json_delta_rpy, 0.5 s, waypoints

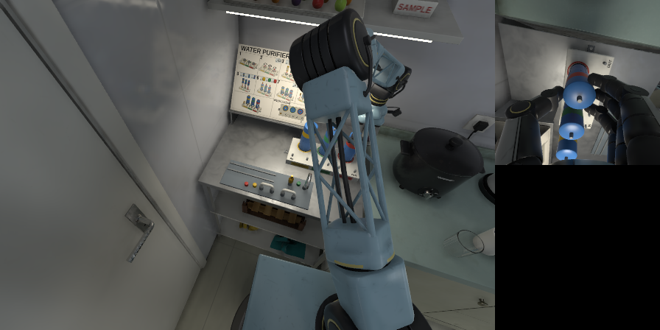R 770 -57 977, -1 0 -100, -100 -4 1, 51, tips 0 -35 175, 30 26 176, 0 39 179, -30 24 176. Base. Camera 12 222 1674, 57 15 -81, 25 -97 0

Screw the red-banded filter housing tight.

{"arm": {"position": {"x": -1.2, "y": 0.0, "z": 0.0}, "rotation": {"roll": -0.1, "pitch": 0.0, "yaw": -29.7}, "grip": 0.24, "thumb": {"thumb_x": 0.0, "thumb_y": 25.0, "thumb_z": -8.0}, "index": {"index_x": 0.0, "index_y": -6.5, "index_z": -2.4}, "middle": {"middle_x": 0.0, "middle_y": -21.8, "middle_z": -4.5}, "ring": {"ring_x": 0.0, "ring_y": -4.2, "ring_z": -1.0}}, "base": {"forward": 0.4, "left": 0.0, "turn_left": 0.0}}
